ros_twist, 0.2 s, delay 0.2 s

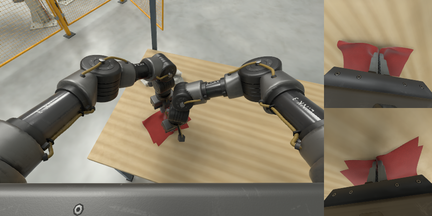R 454 -51 16, 13 6 -99, -46 89 -1, 3. L 545 -6 47, -1 0 -100, 47 -89 0, 3. Base. Head 0 58. Camera 119 0 746, 53 0 -85, 0 -100 0

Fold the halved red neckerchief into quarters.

right_twist: {linear: {x: 0.002, y: 0.001, z: -0.003}, angular: {x: -0.05, y: 0.10, z: 0.00}}
right_gripper: {position: 0.003}
left_twist: {linear: {x: 0.002, y: 0.001, z: -0.040}, angular: {x: -0.03, y: 0.04, z: 0.00}}
left_gripper: {position: 0.005}
cmd_vel: {linear: {x: 0.000, y: 0.000}, angular: {z: 0.00}}
head: {pan: 0.00, tilt: 0.00}
